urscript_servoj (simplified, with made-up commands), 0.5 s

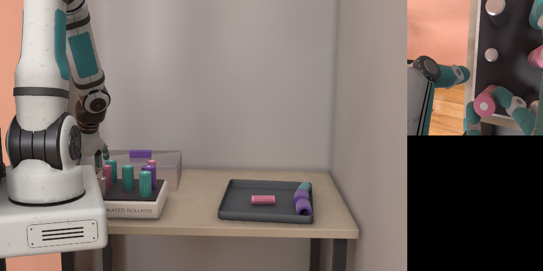R joints -70 5 139 -119 -22 -94, 134 439 122, -17 48 -86, 27 -82 -51, 38, tips 0 -23 145, 93 -30 143, 18 22 146, -19 22 146, -94 -30 143. Torso joints 633. Base. Camera 84 -1135 554, 24 95 -22, 97 -25 0
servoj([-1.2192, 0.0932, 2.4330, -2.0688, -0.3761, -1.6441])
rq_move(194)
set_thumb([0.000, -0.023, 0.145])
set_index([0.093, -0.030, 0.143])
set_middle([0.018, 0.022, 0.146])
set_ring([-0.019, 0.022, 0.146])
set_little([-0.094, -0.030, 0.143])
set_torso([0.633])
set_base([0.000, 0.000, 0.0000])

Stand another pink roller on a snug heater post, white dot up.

servoj([-1.2180, 0.0931, 2.4339, -2.0657, -0.3759, -1.6474])
rq_move(172)
set_thumb([0.000, -0.035, 0.147])
set_index([0.108, -0.035, 0.134])
set_middle([0.021, 0.029, 0.147])
set_ring([-0.021, 0.029, 0.147])
set_little([-0.107, -0.034, 0.135])
set_base([0.000, 0.000, 0.0003])
